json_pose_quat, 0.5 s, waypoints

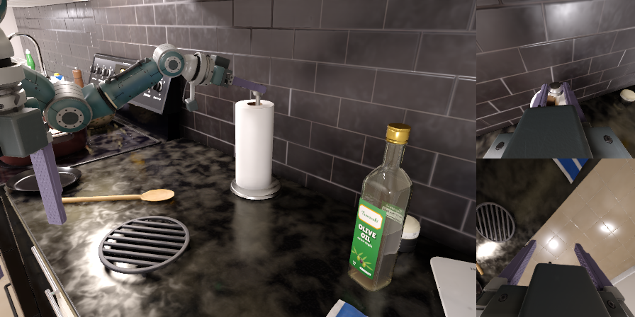R 295 23 231, 0 0 -100, 0 -100 0, 80. L 469 591 282, 75 57 -33, 61 -79 0, 30. Camera 555 -212 436, -15 91 -39, 99 16 0
{"right": {"position": [0.295, 0.023, 0.231], "rotation": [0.001, -1.000, 0.000, 0.000], "gripper": 0.080}, "left": {"position": [0.469, 0.591, 0.282], "rotation": [0.184, -0.773, -0.263, -0.547], "gripper": 0.030}}

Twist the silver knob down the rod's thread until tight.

{"right": {"position": [0.294, 0.022, 0.231], "rotation": [0.000, -1.000, 0.000, 0.000]}, "left": {"position": [0.468, 0.591, 0.279], "rotation": [0.036, -0.817, -0.048, -0.574], "gripper": 0.020}}
